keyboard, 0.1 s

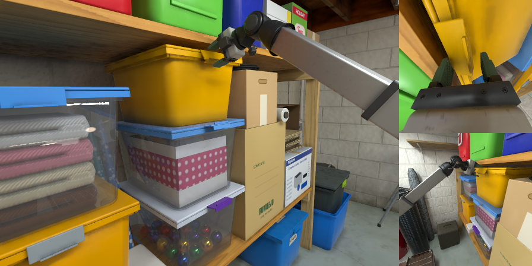R 66 -149 834, -68 33 66, 23 94 -24, 57. Camera 749, -1 16 99, 100 4 0

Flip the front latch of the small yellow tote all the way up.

> a3 r1 w3 i3 j3
